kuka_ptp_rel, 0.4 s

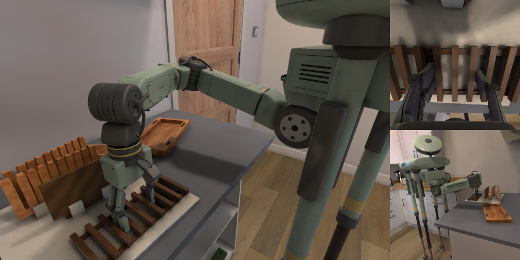R joints -14 103 -83 118 -75 90 -67, 335 409 28, 0 1 -100, 35 -94 -1, 69. Torso joints 618. Base. Camera -27 477 379, 77 -48 -42, -54 -84 -2

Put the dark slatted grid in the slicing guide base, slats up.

PTP_REL {A1 -0.01, A2 0.29, A3 0.46, A4 -0.18, A5 0.44, A6 0.30, A7 -0.07}
GRIP(54.6)
